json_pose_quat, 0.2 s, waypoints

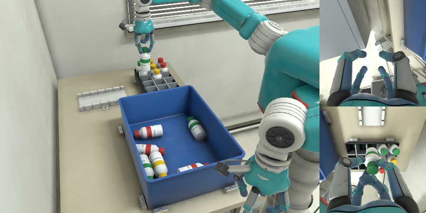R 352 -639 223, -1 0 -100, -84 -54 1, 1, tips 0 -31 123, 18 0 127, 0 -17 79, -19 0 127. L 482 123 200, -1 1 -100, 27 -96 -1, 43, tips 0 28 123, 28 0 123, 0 -28 123, -28 0 123. Base. Camera 818 296 693, -40 -69 -60, -86 50 -1
{"right": {"position": [0.352, -0.639, 0.223], "rotation": [0.002, 0.878, -0.478, -0.002], "gripper": 0.001, "thumb": [0.000, -0.031, 0.123], "index": [0.018, 0.000, 0.127], "middle": [0.000, -0.017, 0.079], "ring": [-0.019, 0.000, 0.127]}, "left": {"position": [0.482, 0.123, 0.200], "rotation": [0.005, -0.991, -0.137, 0.006], "gripper": 0.043, "thumb": [0.000, 0.028, 0.123], "index": [0.028, 0.000, 0.123], "middle": [0.000, -0.028, 0.123], "ring": [-0.028, 0.000, 0.123]}, "base": [0.000, 0.000, 0.000]}

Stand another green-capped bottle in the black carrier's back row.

{"right": {"position": [0.350, -0.639, 0.206], "index": [0.011, 0.000, 0.124], "ring": [-0.011, 0.000, 0.125]}, "left": {"gripper": 0.042}}
